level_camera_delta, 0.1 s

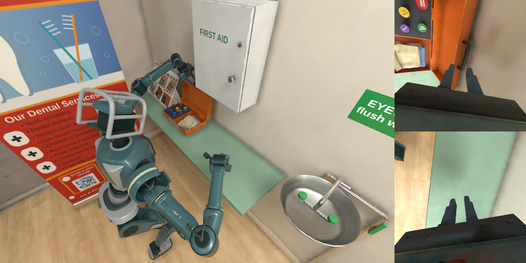R 110 812 564, 19 88 43, 36 -47 80, 20. L -58 620 1183, 42 85 31, 69 -52 50, 28. Base. Camera 935, -3 69 73, 100 4 0

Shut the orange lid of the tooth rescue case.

R500500500 L501502501501500499500 B500500500
